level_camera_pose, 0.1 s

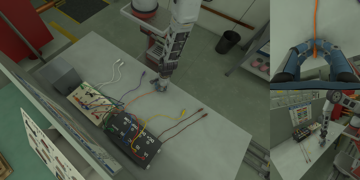R 178 815 432, 1 100 -3, -43 3 90, 0, tips 18 -8 148, 18 8 147, -18 14 146, -18 -15 146. Base. Camera 830, 1 89 45, 100 -1 0
R545704358501600497457503590000t500500500i500500500m500500500r500500500 B500500500

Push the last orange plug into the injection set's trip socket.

R544708359500600499457501590000t500524486i500469480m500470483r500531483
